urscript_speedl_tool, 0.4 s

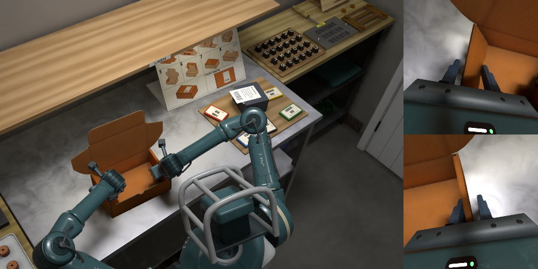R -63 1349 989, -22 83 51, 84 -10 53, 30. L -252 1327 863, -26 89 38, 83 1 56, 50. Base. Camera 1377, 5 75 65, 100 -7 0

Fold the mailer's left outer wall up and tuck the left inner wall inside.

speedl(in_tool([0.000, 0.000, 0.000, 0.00, 0.00, 0.00]), a=5) # right
rq_move(186) # right
speedl(in_tool([-0.022, -0.022, 0.020, 0.21, 0.28, 0.06]), a=5) # left
rq_move(184) # left
set_base([0.000, 0.000, 0.000])
